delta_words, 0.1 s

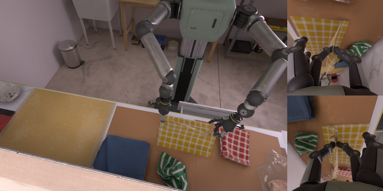R 125 961 551, 1 98 -18, 22 17 96, 0, tips 0 -7 146, 23 77 145, 0 10 148, -23 86 142. L 427 967 460, -37 92 -10, -14 -17 -98, 0, tips 0 4 143, 23 -77 145, 0 -7 149, -23 -78 145. Base. Camera 1979, 0 79 61, 100 -1 0

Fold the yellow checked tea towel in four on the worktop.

R right 5 down 15 away 23 tipaway 1 open 1t500528483i500500500m500461474r500501500 L right 5 down 14 away 23 tipaway 1 cw 1 tipright 1t500479487i500499500m500539473r500500500 B500500500
